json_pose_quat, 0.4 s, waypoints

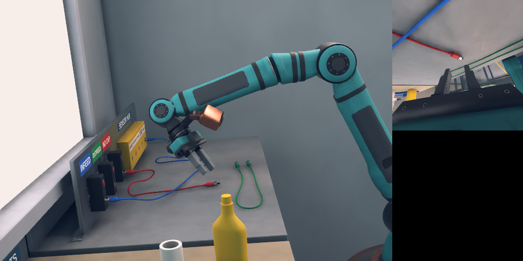R 646 300 59, -63 17 -76, -26 -96 0, 32. Camera 123 1679 507, 36 -91 -22, -93 -35 -10
{"arm": {"position": [0.646, 0.300, 0.059], "rotation": [0.044, -0.929, 0.125, 0.345], "gripper": 0.032}}

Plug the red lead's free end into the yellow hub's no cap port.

{"arm": {"position": [0.640, 0.302, 0.034], "rotation": [0.045, -0.928, 0.129, 0.346], "gripper": 0.045}}
